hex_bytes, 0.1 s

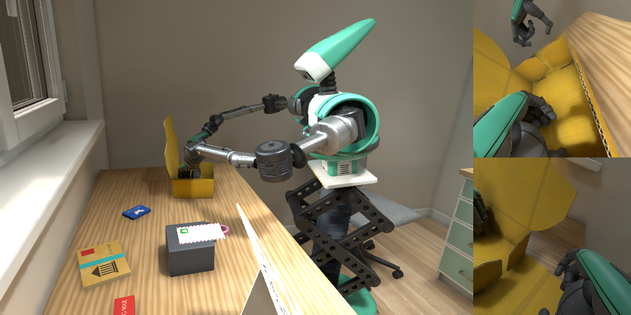R -175 439 1319, 3 95 -32, -94 -8 -32, 35, tips 16 11 114, 16 78 110, 6 44 74, -10 40 66, -21 39 60. L -151 478 1060, 0 100 0, 35 0 -94, 45, tips 15 -17 125, 21 -77 126, 4 -76 125, -12 -77 122, -27 -79 109. Base. Camera 495, 1 31 95, 100 -5 0

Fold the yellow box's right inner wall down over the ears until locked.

7C48047F08057C9729AC97F77F98128077F27E980080080080080080080080080080080080080080080092C7FE7F07F8800800800800800800800800800800800800800800800
